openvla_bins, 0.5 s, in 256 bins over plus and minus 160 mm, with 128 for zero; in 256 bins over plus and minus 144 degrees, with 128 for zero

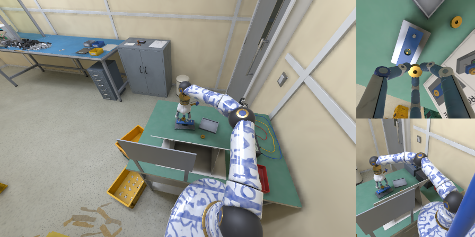R 37 2 866, -1 67 74, -17 73 -66, 23, tips 0 -20 146, 16 9 146, -17 10 146. Base. Head 11 49. Camera 767, 0 -66 -75

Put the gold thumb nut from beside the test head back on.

105 124 158 128 113 110 15 128 128 128 128 128 128 128 128 128 128 128 128 128 128
